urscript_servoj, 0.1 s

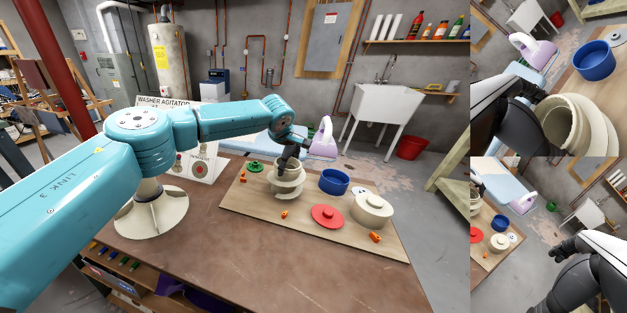R joints 152 65 -75 97 99 -115 35, 397 -368 421, 0 0 -100, 100 0 0, 96, tips 15 -12 123, 21 106 124, 4 106 125. L joints 112 7 -99 56 82 -57 34, 699 13 117, 0 0 -100, -94 34 0, 85, tips 16 2 124, 24 -99 126, 6 -97 125. Torso joints 207. Base. Head 18 32. Camera 196 28 443, 81 26 -53, 31 -95 0
servoj([2.6570, 1.1400, -1.3101, 1.7003, 1.7352, -2.0114, 0.6090]) # right
rq_move(0) # right
set_thumb([0.015, -0.012, 0.123]) # right
set_index([0.021, 0.106, 0.124]) # right
set_middle([0.004, 0.106, 0.125]) # right
servoj([1.9574, 0.1246, -1.7265, 0.9720, 1.4381, -0.9901, 0.5909]) # left
rq_move(29) # left
set_thumb([0.016, 0.002, 0.124]) # left
set_index([0.024, -0.099, 0.126]) # left
set_middle([0.006, -0.097, 0.125]) # left
set_torso([0.207])
set_base([0.000, 0.000, 0.0000])
set_head([0.3150, 0.5554])

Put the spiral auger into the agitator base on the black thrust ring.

servoj([1.9598, 0.1236, -1.7238, 0.9679, 1.4402, -0.9923, 0.5869]) # left
rq_move(71) # left
set_thumb([0.016, -0.026, 0.124]) # left
set_index([0.023, -0.089, 0.128]) # left
set_middle([0.006, -0.080, 0.124]) # left
set_base([0.000, 0.000, -0.0001])
